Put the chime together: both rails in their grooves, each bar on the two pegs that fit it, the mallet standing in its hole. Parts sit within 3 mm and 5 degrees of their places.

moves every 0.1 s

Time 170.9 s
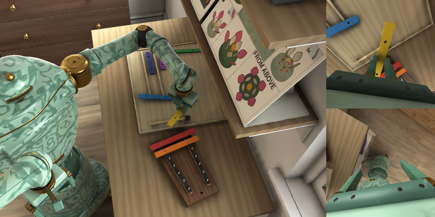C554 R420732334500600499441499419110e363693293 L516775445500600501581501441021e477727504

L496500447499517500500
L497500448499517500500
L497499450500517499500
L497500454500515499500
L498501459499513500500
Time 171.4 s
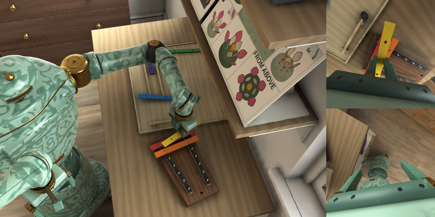C554 R420732334500600499441499419110e363693293 L516775418501600502560501420021e488728484

L498503465499512500500
L498505470499510500500
L498508479500508499500
L499511487500506499500
L500510494
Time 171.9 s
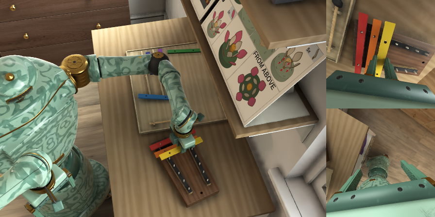C554 R420732334500600499441499419110e363693293 L516779404501600501545501411021e491731471

L500507498
L499504501
hold
hold
L500499500
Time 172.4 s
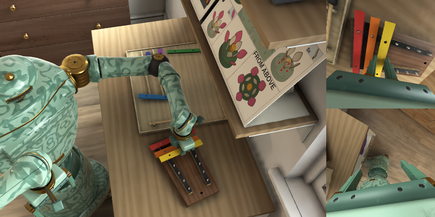C554 R420732334500600500441499419110e363693293 L516781404501600501545501410021e491732471

hold
hold
L499503500
L500507500
L500508500
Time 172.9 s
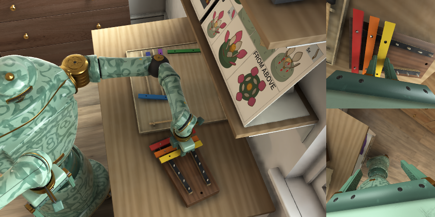C554 R420732334500600500441499419110e363693293 L516784404501600501545501410021e491733471

L500507500
L499506500499501500500
L499507501
L500506501500500500500
L500505500
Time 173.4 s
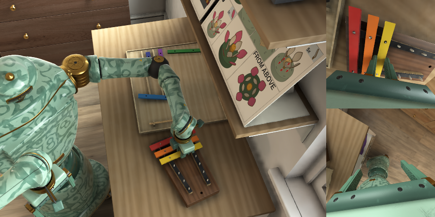C554 R420732334500600500441499419110e363693293 L516787404501600501544500410021e491735471

L499503500
hold
hold
L499501501501500500510
L499501501500500500505
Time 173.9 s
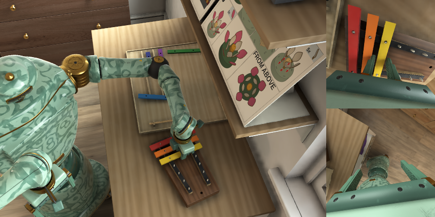C554 R420732334500600500441499419110e363693293 L516788404501600501544500410031e491736471

L500499500
L500488501
L500478504
L500476516500501500500
L501480530501503500510
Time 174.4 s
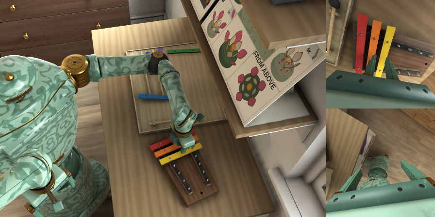C554 R420732334500600500441499419110e363693293 L516780408501600500543500410026e491732474

L503486543501503500500
L504492551500503500500
L504497556500504500500
L504499557500504500500
L504500557501504500500
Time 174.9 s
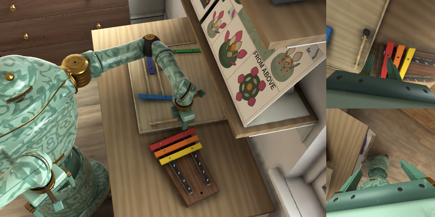C554 R420732334500600500441499419110e363693293 L517777435501600500537500407036e483730495

L504499558501504500500
L504499558500504501500
L504500557500504501500
L505500557501504500500
L504500557501504500500
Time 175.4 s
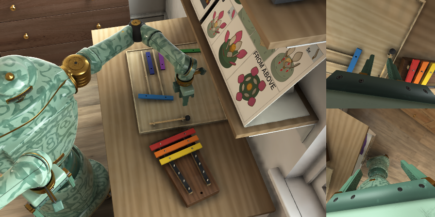C554 R420732334500600500441499419110e363693293 L518777465501600500530500405036e468727514

L504499557500503500500
L504499558500503500500
L504499557501504500500e476498518
L504499557501504500500
L504499556501504500500
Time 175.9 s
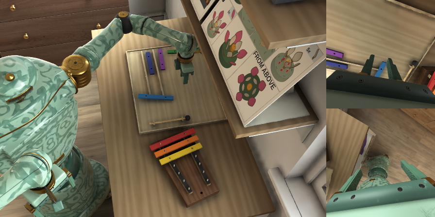C554 R420732334500600500441499419110e363693293 L519777492500600500524500403036e454724524

L504500557501504500500
L504500556500504499500
L504499557500504499500
L505499557501503500500
L505499557501503500500e500505500
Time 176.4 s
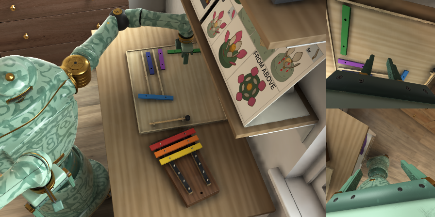C554 R420732334500600500441499419110e363693293 L520777525500600499517499401036e448723528

L504500556501504499500
L504500554501504499500
L504502549501503500500
L504505544501503500500
L504510537501503500500
